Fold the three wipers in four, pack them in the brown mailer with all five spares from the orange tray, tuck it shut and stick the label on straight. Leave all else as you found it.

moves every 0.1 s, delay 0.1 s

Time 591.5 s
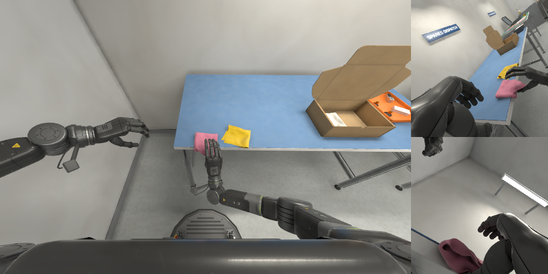C554 R503642337485502599500400502079t515498624i521592625m504591625r487592622l473594608e573627264 L440607322540588526426548453042t515481624i521425626m504425625r488424622l472423609e364555237 E500552

hold
Rt500503500
Rt500504500
hold
Rt499504501
hold
Rt499503501
R501498500t500504500
R501497499
R501496499
R501496498
R501496498t500499500
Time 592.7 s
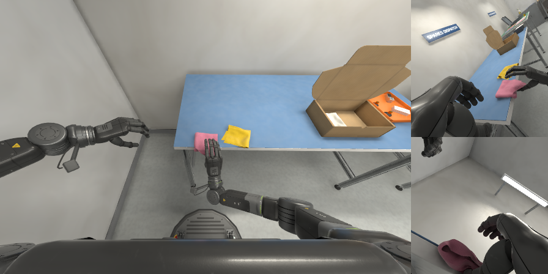C554 R503641336485501599501400502073t515504624i521592625m504591625r487592622l473594608e574627264 L440607322540588526426548453042t515481624i521425626m504425625r488424622l472423609e364555237 E500552

R501496497t500498500
R500495497
R501496498
R501497499
hold
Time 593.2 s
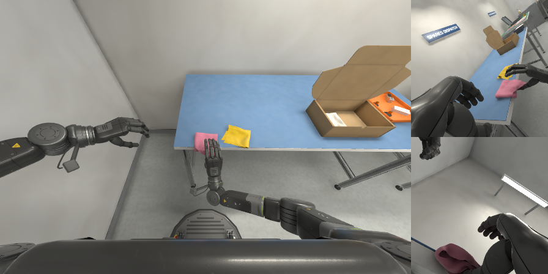C554 R503639335485501599500400501074t515502624i521592625m504591625r487592622l473594608e575627263 L440607322540588526426548453042t515481624i521425626m504425625r488424622l472423609e364555237 E500552

hold
hold
R498499500
R495498499
R492497499499500500500
R491497498
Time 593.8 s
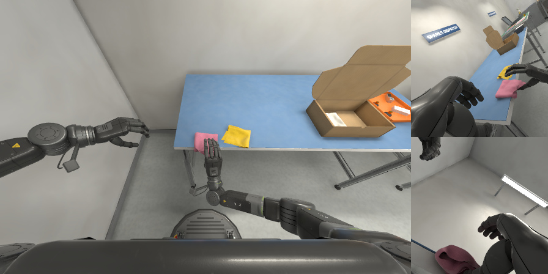C554 R502639335485501599500400501074t515502624i521592625m504591625r487592622l473594608e574627263 L440607322540588526426548453042t515481624i521425626m504425625r488424622l472423609e364555237 E500552

R490497499
R489497499
R489497499
R489496499
R489497499
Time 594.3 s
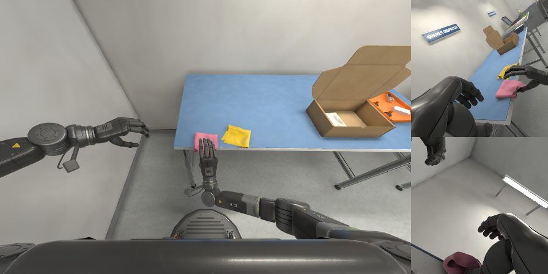C554 R497637334485502599500400502074t515502624i521592625m504591625r487592622l473594608e571628263 L440607322540588526426548453042t515481624i521425626m504425625r488424622l472423609e364555237 E500552

R490497498
R492498498
R494499499
R496499500
hold
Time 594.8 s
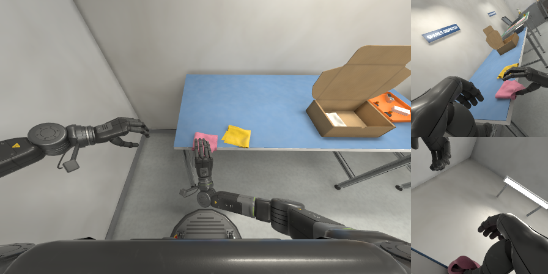C554 R492636333485502599500400502074t515502624i521592625m504591625r487592622l473594608e567628263 L440607322540588526426548453042t515481624i521425626m504425625r488424622l472423609e364555237 E500552

hold
hold
L502499501t500499500i500501500r500501500l500501500
L508501505500503501500t500495500i500506500m500504500r500505500l500506500
L514503510499506502500
L520505515498509503500t500496500m500504500r500504500
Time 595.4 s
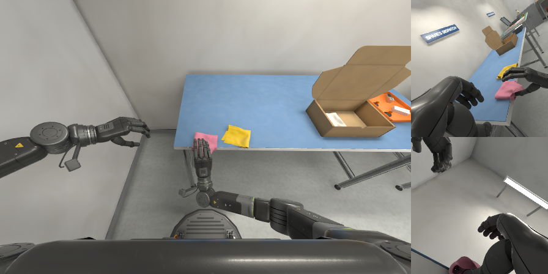C554 R491636333485502599500400502074t515502624i521592625m504591625r487592622l473594608e567628264 L442607323540588525425547455036t515479624i521428626m504427625r488427622l472426609e364557238 E500552

L523505518498509504500t500497499i500502499m501500500
L527506519498510505500t501489498i500506499m501502500
L529507519498511506500t500499500i500501500m501500500
L530509519498512506500t500494499i500504500m500502500
L532510520498512507500t499505501i500497500
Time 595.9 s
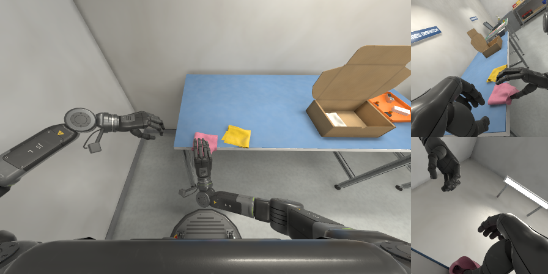C554 R491636333485502599500400502074t515502624i521592625m504591625r487592622l473594608e567628263 L452610330537591516416541465024t516471623i521434625m505429625r488430622l472428609e371578253 E500552

L534511520497511508500i500497500
L535511520497511509500
L536511519497512511500
L538512520497513514500
L539513520496512516500
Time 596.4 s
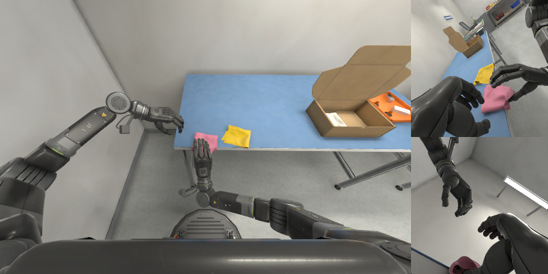C554 R491636333485502599500400502074t515502624i521592625m504591625r487592622l473594608e567628263 L468617340526596504405527482029t515475624i521431625m504431625r488430622l472428609e386587276 E500552

L538514519496511516500
L536515515497509514500
L533516512498507511500
L529517508499505506500
L526518505
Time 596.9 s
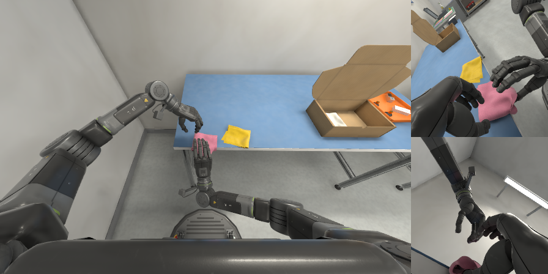C554 R491637333485502599500400502074t515502624i521592625m504591625r487592622l473594608e566628263 L486625349501600495400501499030t515475624i521431625m504431625r488430622l472428609e408586297 E500552

L522520502
L519522501
L516521500
L512517500
L507510500
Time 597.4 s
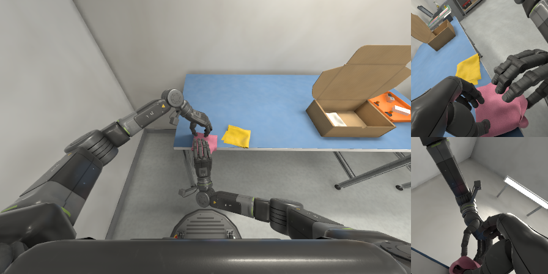C554 R491636333485502599500400502074t515502624i521592625m504591625r487592622l473594608e566628263 L495635350500600494400500501030t515475624i521431625m504431625r488430622l472428609e418589300 E500552

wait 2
R500499499 L500499499
hold
L501499499500500501500
hold
L501500499
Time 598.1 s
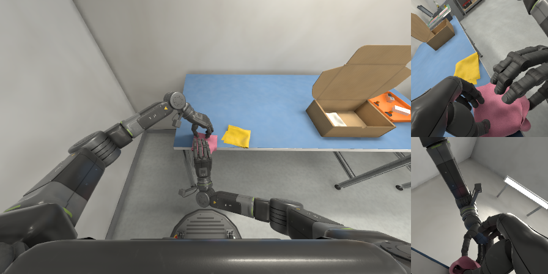C554 R491637333485502599500400502074t515502624i521592625m504591625r487592622l473594608e566628263 L496638350500600495400500501030t515475624i521431625m504431625r488430622l472428609e420591300 E500552

L500503499
L500504499
L500504500
L500504500
L500504499
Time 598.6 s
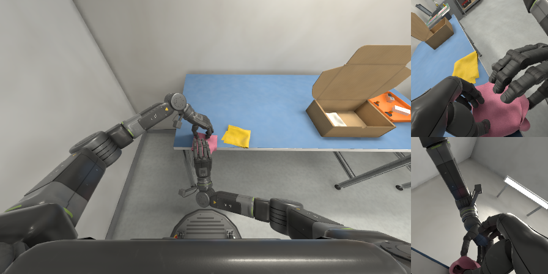C554 R491637333485502599500400502074t515502624i521592625m504591625r487592622l473594608e566628263 L496639350500600495400500501030t515475624i521431625m504431625r488430622l472428609e420591300 E500552

L500504499
L500504499
L501504499
L501504499
L501504499
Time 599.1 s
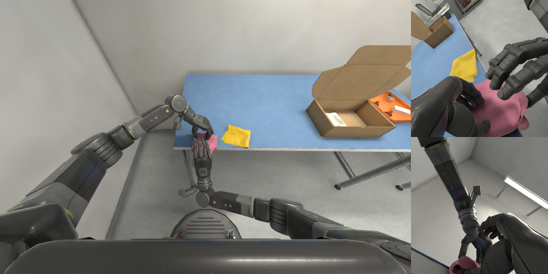C554 R491636333485502599500400502074t515502624i521592625m504591625r487592622l473594608e566628263 L496642350500600495400500501030t515475624i521431625m504431625r488430622l472428609e421592299 E500552

L500504499
L500504499
L500504499
L500499499
Lm499500501
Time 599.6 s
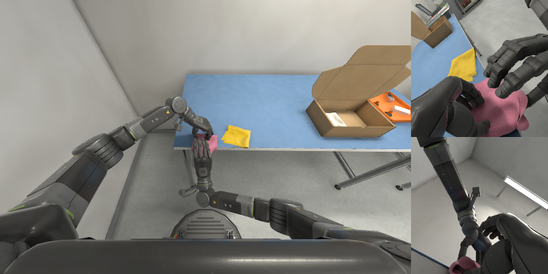C554 R491636333485502599500400502074t515502624i521592625m504591625r487592622l473594608e566628263 L496643350500600495400500501029t515475624i521431625m504431625r488430622l472428609e421593299 E500552

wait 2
Lm500499501
hold
Rt500503500i500496500m500497500r500497500l500497501
R500501500498500500500t500506501m500499500r500493500l500494502
R500502500496500500500t501517500i500491501m500496500
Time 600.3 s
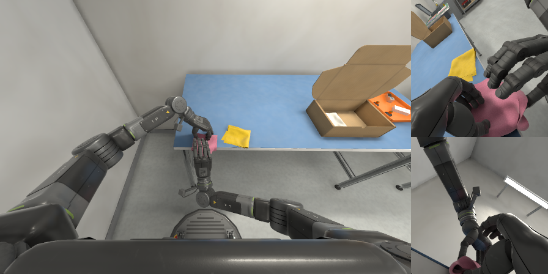C554 R491636333485502599500400502073t515503624i521591625m504591625r488592622l473593608e566628263 L496643350500600495400500501030t515476624i521431625m504431625r488430622l472428609e421593299 E500552

R500503501495500500500t500504500i500496500m500495500r500497500l500496500
R499503501495500500500t500501499i500495500r500495500l500496500
R499503502494500500500t500499500i500497500m500495500l500496500
R499502502493500500500t500503500i500495500m500495500r500495500l500495500
R500502502492500500500t500504500i500496500m500495500r500496500
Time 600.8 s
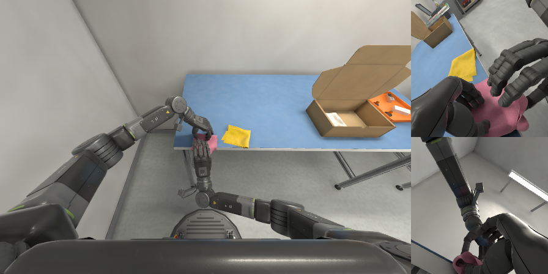C554 R490639334485510598500401511057t515511624i521582626m504585626r488583622l473584609e567629262 L496643350500600495400500501030t515476624i521431625m504431625r488430622l472428609e421593299 E500552

R500502502492500500500t500504500i500495500m500495500r500495500l500496500
R499502503491500500500t500504500m500495500 Lm500499500
R499501503489500500500t500504500i500496500m500495500r500495500l500496500
R499500503488500500500t500504500i500497500m500496500
R500501503489500500500t500507499i500495499m500498499r500494500l500494500
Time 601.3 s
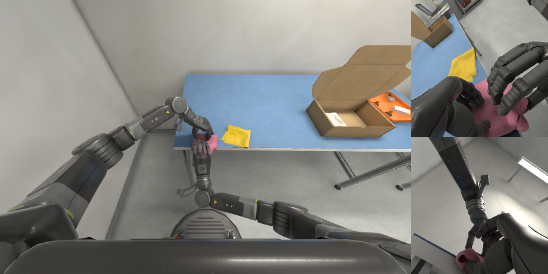C554 R490640335486525596500403526044t515517625i521575626m504576626r488576622l473578609e569629260 L496643350500600495400500501030t515476624i521431625m504431625r488430622l472428609e421593299 E500552

R499501502491500500500t501521495i500488497m500494498r500494500l500494500
R499501501494500500500t500503500i500496500m500495500r500496500l500497500
R499501499496500500500t500499501l500499500
R500502499t500500501i500501501m500500501r500497500l500496500 Lm501499501
R500502499499500500500t502518495i500491498m500496499r500496500
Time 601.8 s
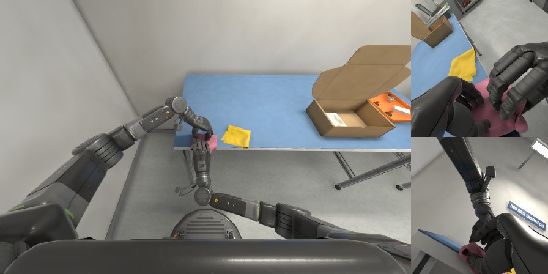C554 R489642336486538591500408539025t515529623i521567625m504570625r488569622l473572609e570629259 L496643350500600495400500501030t515475624i521431625m504431625r488430622l472428609e421593299 E500552

R500502499499500500500t500502500i500496500m500495500l500496500
R499501499t499497502
R499501498t499498501i500501500m500499500r500496500l500496500
R499502498t502516495i500492498m500497499r500496500l500496500 Lm499499500
R500502498t500502500i500497500m500496500
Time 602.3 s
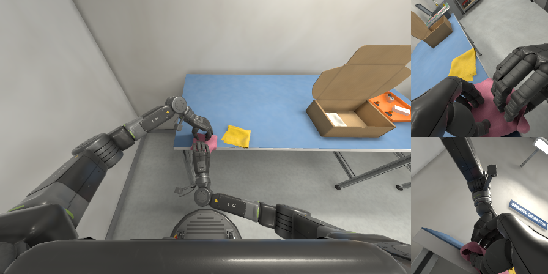C554 R489643336486540590500409541018t515531624i521564625m504565625r488565622l472566609e570629258 L496643350500600495400500501030t515475624i521431625m505431625r488430622l472428609e421593299 E500552

R500501499i500499501
R500500498t500499501i500500501m500499500r500497500l500497500
R500501498t502520492i500490496m500495497r500496500l500496500
R500501497t505534482i499482492m500491496
Rt504531482i499483492m500491496r500498500l500498500 Lm500499501
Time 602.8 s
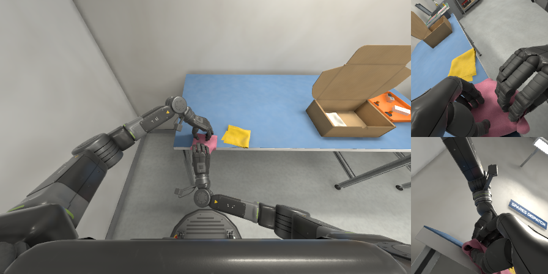C554 R489644335486540590500409541002t516542621i521557624m504560624r488559622l472561609e569630258 L496643350500600495400500501030t515475624i521431625m504431625r488430622l472428609e421593299 E500552

R500500498t504528484
R500500498r500499500l500499500
Rt504526485i500482493m501493498r500498500l500498500
Rt503523488i500483494r500497500 Lm500498501
Rt502520490i499484495m500495499l500498500
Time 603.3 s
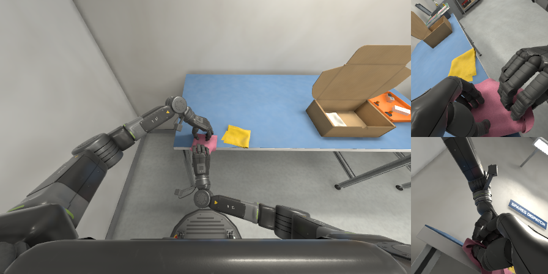C554 R489645335486540591500409540000t516546621i521559624m504557623r488557622l472558609e569630258 L496643350500600495400500501030t515476624i521431625m504431625r488430622l472428609e421593299 E500552

Rt501516493i498486496r500498500l500498500
Rt501512495i498488496m500496499
R500499499t500509497i499490497m501497500r500498500l500498500
R499498498t500505498i499492497m501498500
Rt500502499i499494498m500499500
Rt499500500i499495499l500499500
